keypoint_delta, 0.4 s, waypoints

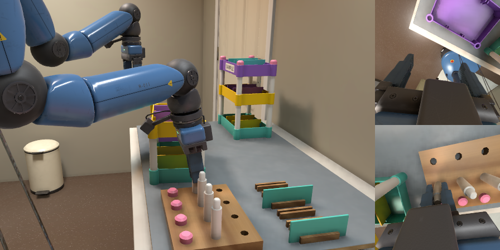R 21 315 652, 16 99 3, 19 0 -98, 18. L -197 177 1137, 0 100 0, 46 0 -89, 94. Base. Camera 394, 0 29 96, 100 0 0

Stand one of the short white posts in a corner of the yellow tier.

R509436511503500484496500518 B500500500
